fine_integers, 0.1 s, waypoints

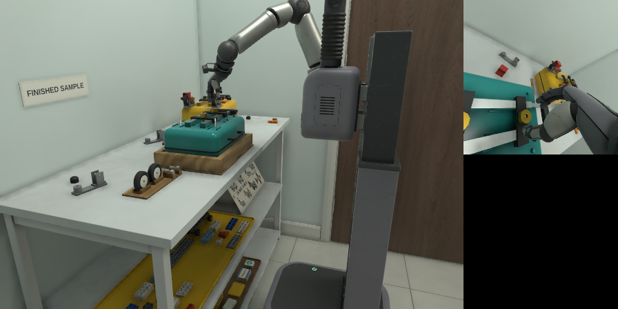R 465 -66 954, 0 0 -100, 72 -70 0, 45, tips 13 10 105, 20 68 105, 5 68 105, -9 34 55. Base. Camera -39 1100 1153, 34 -89 -31, -94 -35 -1
46547,-6617,95376,28909,12222,-55,4546,1283,1017,10470,2032,6811,10515,517,6834,10509,-862,3382,5495,0,0,0

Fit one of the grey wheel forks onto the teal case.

46647,-6484,95403,28909,12221,-60,4576,1298,1040,10469,2030,6832,10516,513,6841,10504,-862,3411,5472,4693,6417,40
